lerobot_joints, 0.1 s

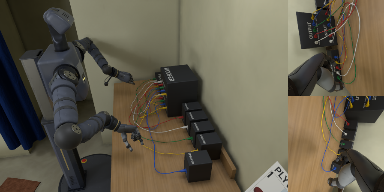R joints 45 80 -97 141 -13 -74 36, 364 -354 121, 34 -69 -64, 81 56 -17, 39, tips 15 10 125, 15 84 126, 6 43 74, -10 40 66, -22 39 59. L joints 36 81 -83 137 -12 -61 35, 403 342 121, 43 59 -68, -76 65 8, 39, tips 15 -10 125, 15 -84 125, 6 -44 74, -10 -40 66, -21 -39 60. Torso joints 725. Base. Camera 335 -1157 915, 10 84 -53, 98 -16 -7
{"right_j1.pos": 45.2, "right_j2.pos": 80.3, "right_j3.pos": -97.5, "right_j4.pos": 141.4, "right_j5.pos": -13.2, "right_j6.pos": -74.0, "right_j7.pos": 35.7, "right_grip.pos": 41, "right_thumb_x.pos": 15.1, "right_thumb_y.pos": 9.5, "right_thumb_z.pos": 124.6, "right_index_x.pos": 15.2, "right_index_y.pos": 84.3, "right_index_z.pos": 125.7, "right_middle_x.pos": 6.4, "right_middle_y.pos": 43.3, "right_middle_z.pos": 73.9, "right_ring_x.pos": -10.2, "right_ring_y.pos": 39.8, "right_ring_z.pos": 66.1, "right_little_x.pos": -21.7, "right_little_y.pos": 39.3, "right_little_z.pos": 59.3, "left_j1.pos": 35.7, "left_j2.pos": 81.0, "left_j3.pos": -82.6, "left_j4.pos": 137.1, "left_j5.pos": -12.1, "left_j6.pos": -61.1, "left_j7.pos": 34.6, "left_grip.pos": 41, "left_thumb_x.pos": 15.1, "left_thumb_y.pos": -9.5, "left_thumb_z.pos": 124.6, "left_index_x.pos": 15.2, "left_index_y.pos": -84.2, "left_index_z.pos": 125.3, "left_middle_x.pos": 6.3, "left_middle_y.pos": -43.5, "left_middle_z.pos": 74.0, "left_ring_x.pos": -9.6, "left_ring_y.pos": -40.1, "left_ring_z.pos": 66.2, "left_little_x.pos": -21.0, "left_little_y.pos": -38.9, "left_little_z.pos": 59.6, "t1.pos": 725.1, "forward.pos": 0.0, "left.pos": 0.0, "turn_left.pos": 0.0}

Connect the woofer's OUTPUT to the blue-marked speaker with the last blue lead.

{"done": true}
